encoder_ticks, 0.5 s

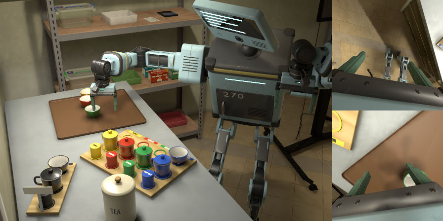R joints -39 66 80 106 85 -99 -26, 272 -638 856, 0 0 -100, 32 -95 0, 94. L joints 149 48 -82 119 -60 105 -104, 391 203 1058, 0 0 -100, 0 -100 0, 110. Torso joints 327. Base. Camera 1640 151 1654, -84 -29 -46, -33 94 0
1600,2797,2962,3257,3013,925,1749,94,3741,2596,1119,3397,1363,3243,862,110,327,0,0,2048

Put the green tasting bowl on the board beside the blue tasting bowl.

1601,2786,2977,3055,2978,934,1534,94,3741,2596,1118,3397,1362,3243,862,110,327,0,0,2048
